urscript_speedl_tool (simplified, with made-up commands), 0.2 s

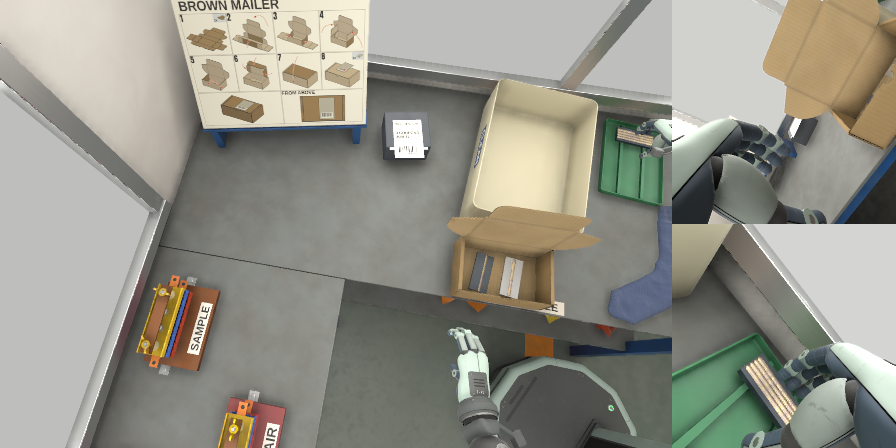R 813 947 559, -4 100 7, 10 -7 99, 55, tips 13 5 105, 18 73 105, 3 73 106, -10 73 102. L 235 825 25, -17 88 45, -18 42 -89, 56, tips 12 -5 104, 18 -74 105, 3 -73 105, -10 -74 102. Base. Camera 1827, 0 94 33, 100 0 0

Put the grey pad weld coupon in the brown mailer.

right: speedl(in_tool([-0.031, 0.109, 0.011, 0.10, -0.05, 0.67]), a=5)
right: rq_move(80)
right: set_thumb([0.000, 0.000, 0.000])
right: set_index([0.000, 0.000, 0.000])
right: set_middle([0.000, 0.000, 0.000])
right: set_ring([0.000, 0.000, 0.000])
left: speedl(in_tool([0.000, 0.000, 0.000, 0.00, 0.00, 0.00]), a=5)
left: rq_move(78)
left: set_thumb([0.000, 0.000, 0.000])
left: set_index([0.000, 0.000, 0.000])
left: set_middle([0.000, 0.000, 0.000])
left: set_ring([0.000, 0.000, 0.000])
set_base([0.000, 0.000, 0.00])
